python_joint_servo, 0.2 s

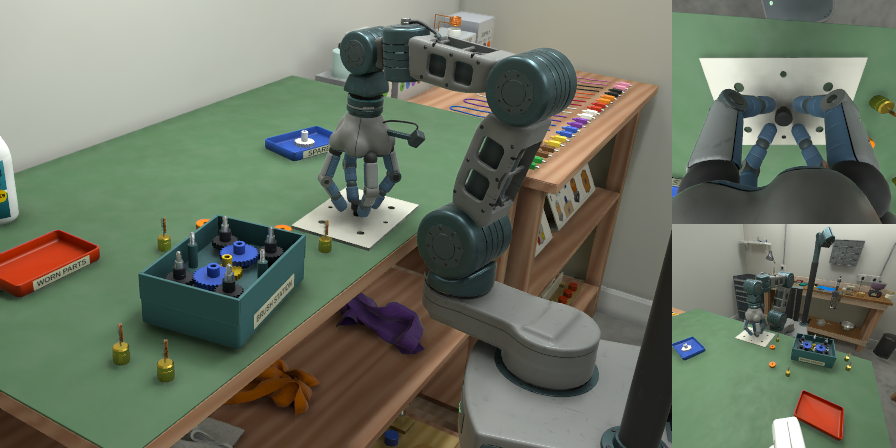R joints 23 4 -24 122 0 81 -58, 406 -164 1091, 0 0 -100, 86 51 0, 38, tips 0 -28 157, 29 0 157, 0 29 158, -28 0 158. Torso joints 594. Base. Camera 151 1064 1653, 21 -87 -44, -97 -26 5
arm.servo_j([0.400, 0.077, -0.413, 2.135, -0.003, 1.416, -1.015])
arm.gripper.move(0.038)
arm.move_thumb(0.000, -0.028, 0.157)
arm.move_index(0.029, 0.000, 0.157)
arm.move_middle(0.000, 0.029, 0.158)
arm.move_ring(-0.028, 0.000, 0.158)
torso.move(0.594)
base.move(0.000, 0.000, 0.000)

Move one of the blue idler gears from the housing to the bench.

arm.servo_j([0.364, 0.049, -0.413, 2.007, -0.004, 1.545, -1.024])
arm.gripper.move(0.030)
arm.move_thumb(0.000, -0.026, 0.157)
arm.move_index(0.024, 0.000, 0.156)
arm.move_middle(0.000, 0.024, 0.157)
arm.move_ring(-0.022, 0.000, 0.157)
